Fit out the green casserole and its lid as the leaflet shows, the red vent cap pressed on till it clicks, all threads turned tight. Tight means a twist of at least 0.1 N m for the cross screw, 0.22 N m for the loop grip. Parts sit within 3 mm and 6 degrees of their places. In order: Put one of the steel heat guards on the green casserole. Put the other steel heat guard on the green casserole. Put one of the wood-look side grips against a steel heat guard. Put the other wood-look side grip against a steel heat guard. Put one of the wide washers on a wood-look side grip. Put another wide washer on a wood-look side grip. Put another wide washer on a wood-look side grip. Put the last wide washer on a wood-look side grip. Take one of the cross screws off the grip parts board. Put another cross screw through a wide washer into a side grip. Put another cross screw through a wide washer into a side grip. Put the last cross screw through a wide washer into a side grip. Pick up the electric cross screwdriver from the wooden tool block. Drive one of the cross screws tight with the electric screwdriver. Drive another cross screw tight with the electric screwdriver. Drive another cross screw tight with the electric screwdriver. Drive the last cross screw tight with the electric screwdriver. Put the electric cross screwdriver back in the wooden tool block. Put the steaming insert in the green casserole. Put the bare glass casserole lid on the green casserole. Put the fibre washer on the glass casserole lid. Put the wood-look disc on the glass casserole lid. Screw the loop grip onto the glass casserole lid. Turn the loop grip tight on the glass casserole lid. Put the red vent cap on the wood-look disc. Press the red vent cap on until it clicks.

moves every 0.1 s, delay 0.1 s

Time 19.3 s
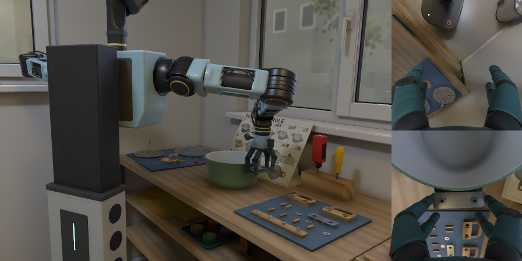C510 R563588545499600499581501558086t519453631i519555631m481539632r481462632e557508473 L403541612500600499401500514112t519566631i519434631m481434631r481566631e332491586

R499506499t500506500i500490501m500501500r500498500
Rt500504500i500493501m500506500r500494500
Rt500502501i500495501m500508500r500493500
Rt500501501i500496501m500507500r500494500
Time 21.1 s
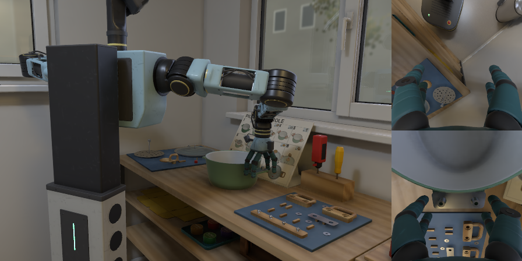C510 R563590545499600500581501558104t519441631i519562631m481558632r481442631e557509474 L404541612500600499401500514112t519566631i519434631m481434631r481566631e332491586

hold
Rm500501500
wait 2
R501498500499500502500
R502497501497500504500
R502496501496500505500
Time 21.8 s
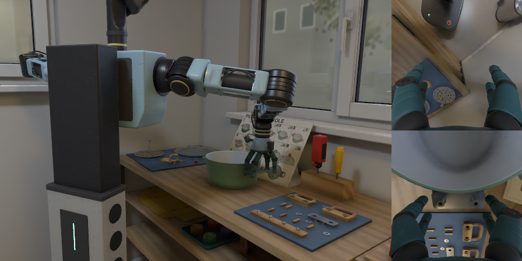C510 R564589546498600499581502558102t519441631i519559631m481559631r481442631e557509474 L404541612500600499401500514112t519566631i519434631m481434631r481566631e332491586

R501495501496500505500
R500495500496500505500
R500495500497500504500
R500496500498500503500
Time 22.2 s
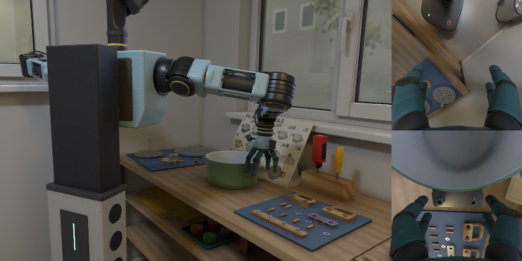C510 R564588546493600495581509558102t519441631i519559631m481559631r481442631e557511477 L404541612500600499401500514112t519566631i519434631m481434631r481566631e332491586

hold
hold
Rt500506500i500494500m500494500r500505500
Rm500489500r500510500
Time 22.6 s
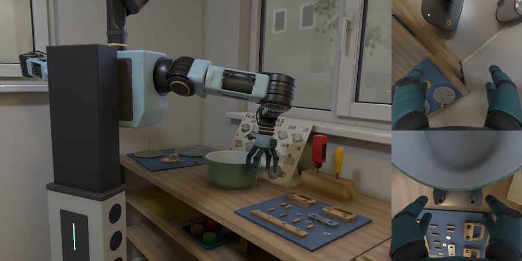C510 R564587546491599493581512558102t519441631i519559631m481559631r481442631e557511477 L404541612500600499401500514112t519566631i519434631m481434631r481566631e332491586

Rt500506500
Rt500506500i500495500m500495500r500504500
Rt500503500i500498500m500499500r500499500
Rt500505501i500493501m500494501r500505501
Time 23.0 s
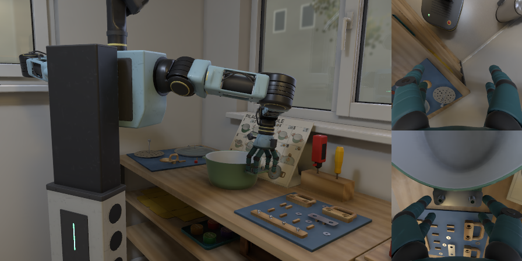C510 R564587546491599493581512558088t519449631i519553631m481550631r481450631e557511477 L404541612500600499401500514112t519566631i519434631m481434631r481566631e332491586

Rt500508501i500487502m500488501r500512501
Rt500510501i500483501m500484500r500516500
hold
Rt500496499i500501499m500508499r500493499
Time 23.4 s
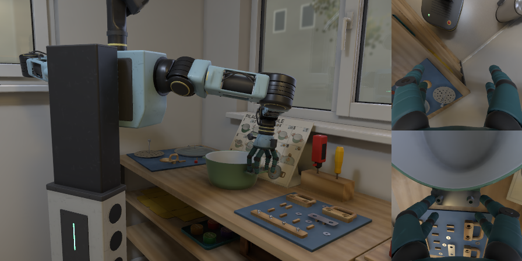C510 R564588546491599493581512558076t519455632i519547632m481539632r481461632e557511477 L404541612500600499401500514112t519566631i519434631m481434631r481566631e332491586

Rt500495499i500502499
Rt500495499
Rt500498499
Rt500501500m500502500
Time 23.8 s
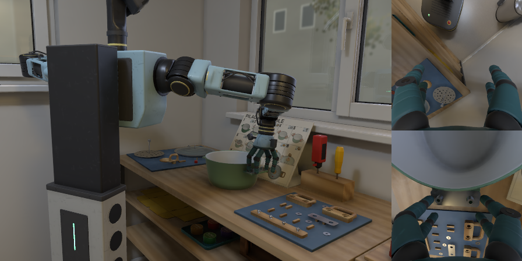C510 R564587546491599493581512558083t519450631i519550631m481547631r481453631e557511477 L404541612500600499401500514112t519566631i519434631m481434631r481566631e332491586

hold
R500495498t500501501
R501487497502500498500i500499500
R504481493503500495500
R508480488506500492500
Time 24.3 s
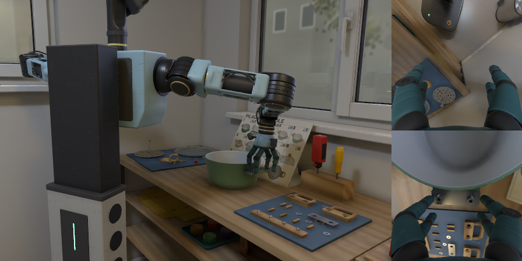C510 R564586546491599494581510558082t519452631i519549631m481549631r481452631e557509475 L404541612500600499401500514112t519566631i519434631m481434631r481566631e332491586

R508484487506499492500
R505490490
hold
hold
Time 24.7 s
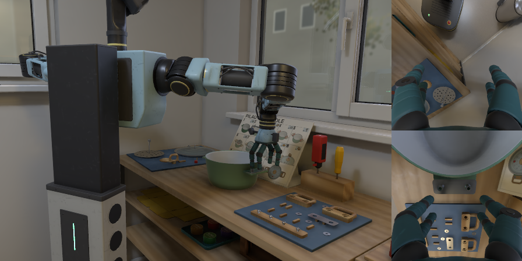C510 R567581542499600500581501559081t519452631i519549631m481549631r481452631e556504470 L403541612500600499401500514112t519566631i519434631m481434631r481566631e332491586

hold
hold
hold
hold
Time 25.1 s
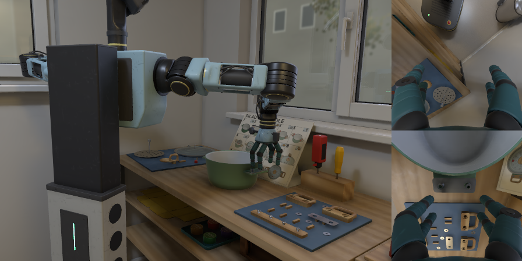C510 R567581542499600500581501559081t519452631i519549631m481549631r481452631e556504470 L404541612500600499401500514112t519566631i519434631m481434631r481566631e332491586

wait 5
R496500503
R492501508500501500500
R488503512
R487505512
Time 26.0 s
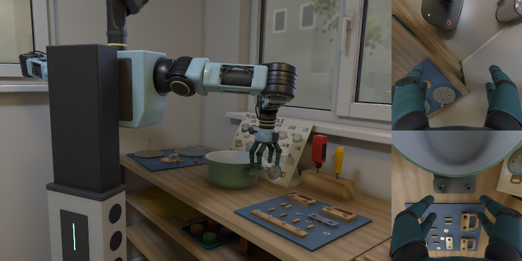C510 R566581544500600500581501559081t519452631i519549631m481549631r481452631e556505471 L404541612500600499401500514112t519566631i519434631m481434631r481566631e332491586

R490509508500501500500
R494511504
R497511501
R499508499
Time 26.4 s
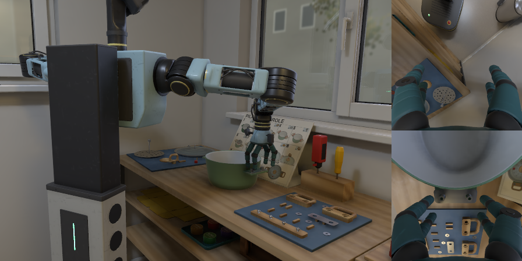C510 R563584547499600499582501558081t519452631i519549631m481549631r481452631e557508474 L404541612500600499401500514112t519566631i519434631m481434631r481566631e332491586

R500506499
R500505499
R499505500
R499505500
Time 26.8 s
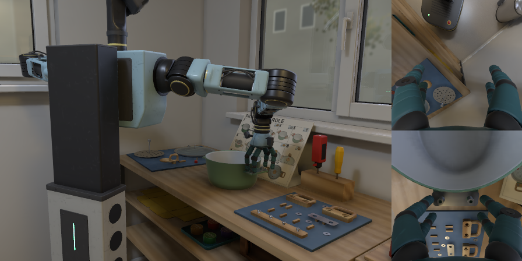C510 R563586547499600499582501558081t519452631i519549631m481549631r481452631e557509474 L404541612500600499401500514112t519566631i519434631m481434631r481566631e332491586

hold
hold
hold
R499495499
R499491499t500500499
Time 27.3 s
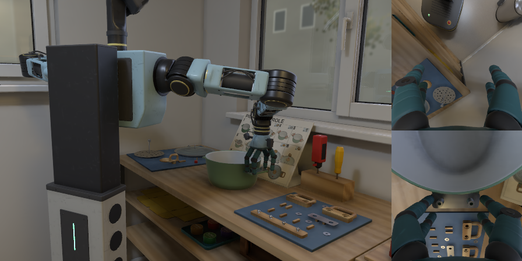C510 R563587547499600500582501558081t519452631i519549631m481549631r481452631e557509474 L404541612500600499401500514112t519566631i519434631m481434631r481566631e332491586

R500490499
hold
hold
hold
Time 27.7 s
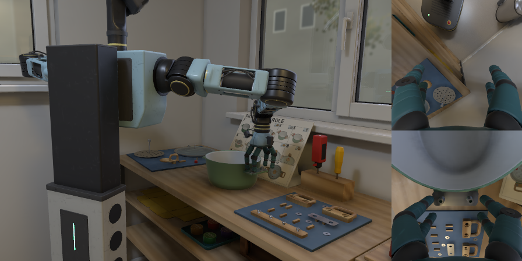C510 R563585547499600500582501558081t519452631i519549631m481549631r481452631e557508474 L404541612500600499401500514112t519566631i519434631m481434631r481566631e332491586

hold
R502495495
R506491490t500500501
R509487486
R510487485500501500500
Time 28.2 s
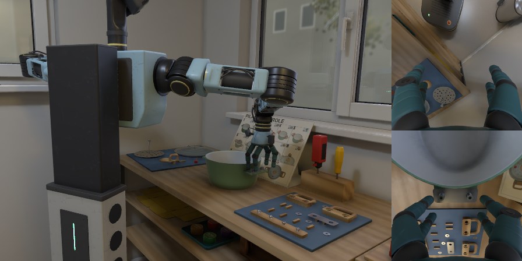C510 R565583545499600500582501558081t519451631i519549631m481549631r481452631e557506472 L404541612500600499401500514112t519566631i519434631m481434631r481566631e332491586

R507490488
hold
hold
hold
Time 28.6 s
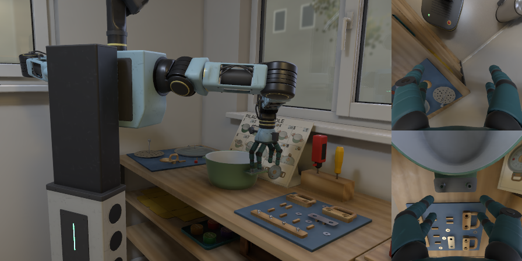C510 R567580542499600500582501557081t519452631i519549631m481549631r481452631e556503469 L404541612500600499401500514112t519566631i519434631m481434631r481566631e332491586

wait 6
R498499501496500497500
R497500502492500494500
R496500504488500491500
R496500505485500489500
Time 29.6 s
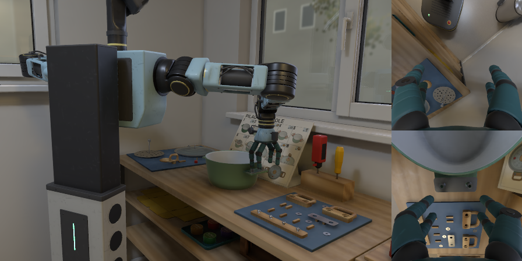C510 R566580542503600495582501557081t519452631i519549631m481549631r481452631e557506472 L404541612500600499401500514112t519566631i519434631m481434631r481566631e332491586

R496500505484500489500
R495500505483500489500e504521534
R495500505483500488500e502521535
R495500505483500488500e501519536
